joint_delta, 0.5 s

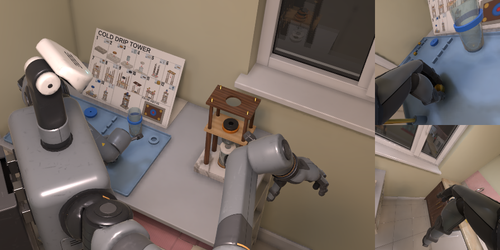R joints 79 94 -65 133 75 -69 64, 542 -224 1338, 0 0 -100, 100 0 0, 96, tips 17 -13 122, 29 106 123, 6 107 125, -18 107 121. L joints -5 63 -57 94 19 -74 158, 274 486 803, 0 0 -100, 27 -96 0, 19, tips 17 -28 124, 25 -63 125, 6 -63 125, -13 -40 67. Torso joints 867. Base. Camera -14 -780 2315, 30 62 -72, 91 -40 3

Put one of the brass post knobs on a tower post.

R500500500500500500500500 L500501501503501499500483t501490498i499507498m500504498r500500495 B500500500
